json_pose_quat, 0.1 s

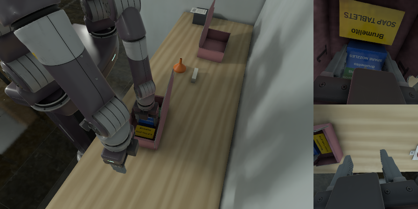R 336 -298 210, 0 0 -100, 2 -100 0, 59. L 322 -51 24, 0 0 -100, -100 -1 0, 69. Base. Camera 470 -452 714, -15 58 -80, 97 26 0
{"right": {"position": [0.336, -0.298, 0.210], "rotation": [0.001, -1.000, -0.008, -0.002], "gripper": 0.059}, "left": {"position": [0.322, -0.051, 0.024], "rotation": [0.001, -0.712, 0.702, -0.002], "gripper": 0.069}, "base": [0.000, 0.000, 0.000]}

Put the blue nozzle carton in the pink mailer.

{"left": {"position": [0.322, -0.051, 0.019], "rotation": [0.001, -0.712, 0.702, -0.004], "gripper": 0.067}}
